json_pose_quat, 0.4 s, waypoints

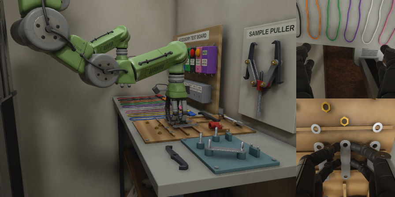R 509 -66 15, 0 0 -100, 7 100 0, 15, tips 19 -16 146, 18 16 146, -18 15 147, -18 -16 146. L 393 356 119, 0 0 -100, 0 -100 0, 126, tips 18 74 147, 18 -74 147, -18 -74 147, -18 74 147. Base. Camera 153 -828 259, 30 94 -18, 95 -31 -1
{"right": {"position": [0.509, -0.066, 0.015], "rotation": [0.002, -0.036, -0.999, -0.001], "gripper": 0.015, "thumb": [0.019, -0.016, 0.146], "index": [0.018, 0.016, 0.146], "middle": [-0.018, 0.015, 0.147], "ring": [-0.018, -0.016, 0.146]}, "left": {"position": [0.393, 0.356, 0.119], "rotation": [0.000, -1.000, 0.000, 0.001], "gripper": 0.126, "thumb": [0.018, 0.074, 0.147], "index": [0.018, -0.074, 0.147], "middle": [-0.018, -0.074, 0.147], "ring": [-0.018, 0.074, 0.147]}, "base": [0.000, 0.000, 0.000]}

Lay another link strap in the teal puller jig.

{"right": {"position": [0.508, -0.080, 0.036], "rotation": [0.002, -0.019, -1.000, 0.000], "gripper": 0.000, "thumb": [0.019, -0.007, 0.143], "index": [0.018, 0.004, 0.142], "middle": [-0.018, 0.002, 0.141], "ring": [-0.018, -0.003, 0.142]}}
